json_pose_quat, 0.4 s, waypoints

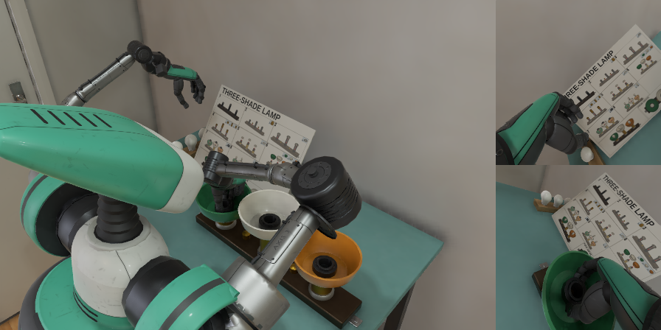R 416 159 94, -1 0 -100, 86 51 -1, 47, tips 16 15 124, 25 78 125, 6 78 125, -10 42 56, -22 42 51. L 539 429 273, 14 -3 -99, -96 25 -15, 27, tips 15 -25 125, 21 -68 125, 4 -67 125, -13 -68 122, -27 -71 109. Base. Camera -137 -504 823, 57 59 -57, 71 -70 -1
{"right": {"position": [0.416, 0.159, 0.094], "rotation": [0.005, -0.494, -0.869, 0.002], "gripper": 0.047, "thumb": [0.016, 0.015, 0.124], "index": [0.025, 0.078, 0.125], "middle": [0.006, 0.078, 0.125], "ring": [-0.010, 0.042, 0.056], "little": [-0.022, 0.042, 0.051]}, "left": {"position": [0.539, 0.429, 0.273], "rotation": [0.048, -0.608, 0.791, -0.056], "gripper": 0.027, "thumb": [0.015, -0.025, 0.125], "index": [0.021, -0.068, 0.125], "middle": [0.004, -0.067, 0.125], "ring": [-0.013, -0.068, 0.122], "little": [-0.027, -0.071, 0.109]}, "base": [0.000, 0.000, 0.000]}

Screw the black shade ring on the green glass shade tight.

{"right": {"position": [0.416, 0.160, 0.094], "rotation": [0.001, -0.814, -0.581, 0.004], "gripper": 0.033, "thumb": [0.016, 0.035, 0.121], "index": [0.023, 0.065, 0.124], "middle": [0.006, 0.068, 0.122], "little": [-0.021, 0.041, 0.052]}, "left": {"position": [0.538, 0.430, 0.273], "thumb": [0.015, -0.025, 0.124], "index": [0.021, -0.069, 0.125], "ring": [-0.013, -0.069, 0.122], "little": [-0.027, -0.070, 0.109]}}
